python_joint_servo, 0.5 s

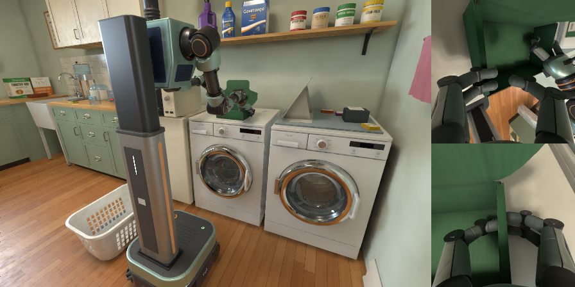R joints 24 -6 74 -11 -53 97, 711 -205 874, 71 -5 -70, -7 -100 0, 4, tips 0 -11 128, 12 10 130, -12 11 128. L joints 50 -12 47 27 -88 94, 652 -17 937, 5 -58 -81, -12 -81 57, 16, tips 0 17 130, 12 -16 131, -12 -16 131. Torso joints 746. Base. Camera -686 -680 1195, 82 45 -35, 47 -88 -3
right.servo_j([0.427, -0.105, 1.297, -0.188, -0.933, 1.692])
right.gripper.move(0.004)
right.move_thumb(0.000, -0.011, 0.128)
right.move_index(0.012, 0.010, 0.130)
right.move_middle(-0.012, 0.011, 0.128)
left.servo_j([0.871, -0.213, 0.813, 0.467, -1.538, 1.647])
left.gripper.move(0.016)
left.move_thumb(0.000, 0.017, 0.130)
left.move_index(0.012, -0.016, 0.131)
left.move_middle(-0.012, -0.016, 0.131)
torso.move(0.746)
base.move(0.000, 0.000, 0.000)

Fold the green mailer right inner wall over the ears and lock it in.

right.servo_j([0.369, -0.108, 1.272, -0.213, -0.745, 1.714])
right.gripper.move(0.000)
right.move_thumb(0.000, -0.002, 0.122)
right.move_index(0.012, 0.001, 0.125)
right.move_middle(-0.012, 0.002, 0.125)
left.servo_j([0.880, -0.203, 0.750, 0.493, -1.495, 1.619])
left.gripper.move(0.028)
left.move_index(0.012, -0.016, 0.130)
left.move_middle(-0.012, -0.039, 0.140)
torso.move(0.744)
